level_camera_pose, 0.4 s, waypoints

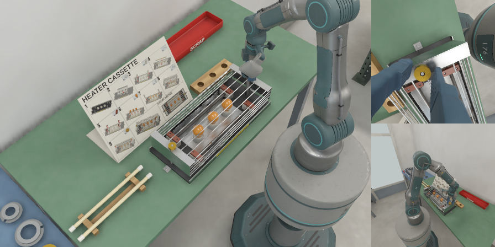R 241 1215 1084, 2 99 -12, 13 -12 -98, 38. Base. Camera 1347, -1 82 58, 100 2 0
R560804521502599488513488402038 B500500500

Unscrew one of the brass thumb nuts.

R556804523490599492425487435038
